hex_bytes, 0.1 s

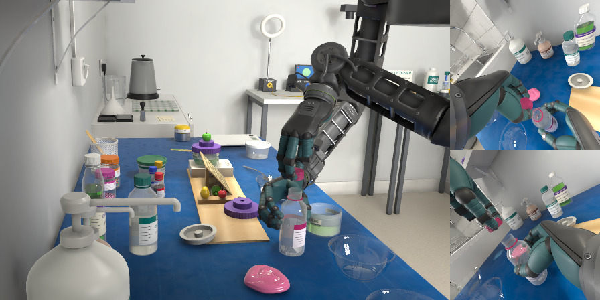R 146 357 866, 22 35 -91, -97 -4 -25, 44, tips 16 16 124, 22 75 126, 4 74 125, -12 71 121. L 143 258 853, 0 100 0, 55 0 83, 25, tips 15 -30 124, 24 -68 125, 6 -71 125, -10 -43 56. Base. Camera 433, 1 25 97, 100 -3 0

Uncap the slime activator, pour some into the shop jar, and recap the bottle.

8008008008007F2800B328008008008008008008008008008008008008017FF805800800800E54800800800800800800800800800800800800800800800
